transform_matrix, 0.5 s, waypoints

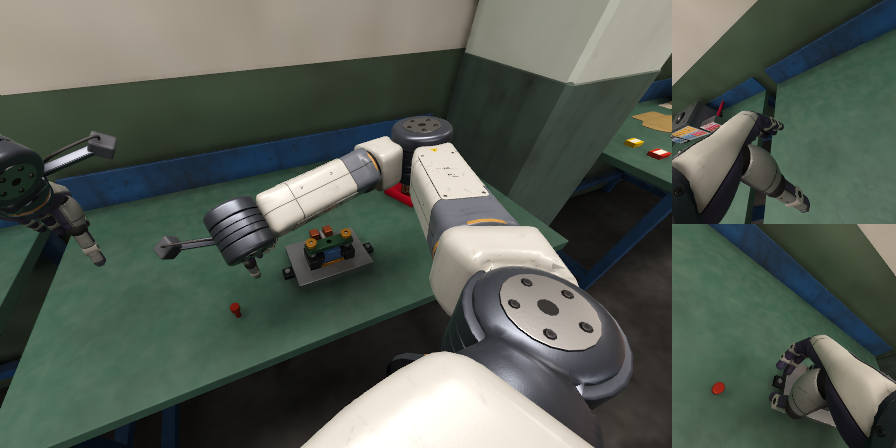R 475 -203 142, 2 -2 -100, 85 -52 3, 33, tips 15 23 124, 24 71 125, 6 71 125, -10 40 66, -22 39 60. L 625 -2 252, 0 0 -100, -100 0 0, 96, tips 15 12 123, 21 -106 124, 4 -106 125, -13 -107 122, -28 -104 102. Base. Head -46 43. Camera 108 -60 586, 51 -53 -68, -72 -69 0
right matrix: 0.524 0.851 0.019 0.475 0.851 -0.524 -0.017 -0.203 -0.004 0.025 -1.000 0.142; gripper: 0.033; thumb: 0.015 0.023 0.124; index: 0.024 0.071 0.125; middle: 0.006 0.071 0.125; ring: -0.010 0.040 0.066; little: -0.022 0.039 0.060
left matrix: 0.001 -1.000 -0.001 0.625 -1.000 -0.001 0.001 -0.002 -0.001 0.001 -1.000 0.252; gripper: 0.096; thumb: 0.015 0.012 0.123; index: 0.021 -0.106 0.124; middle: 0.004 -0.106 0.125; ring: -0.013 -0.107 0.122; little: -0.028 -0.104 0.102
base: 0.000 0.000 0.000
head: -0.803 0.752

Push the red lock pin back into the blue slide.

right matrix: 0.497 0.867 0.027 0.487 0.868 -0.497 -0.017 -0.135 -0.002 0.032 -0.999 0.075; middle: 0.006 0.071 0.126; little: -0.021 0.039 0.060
left matrix: 0.001 -1.000 0.000 0.625 -1.000 -0.001 0.000 -0.002 0.000 0.000 -1.000 0.253
head: -0.803 0.751
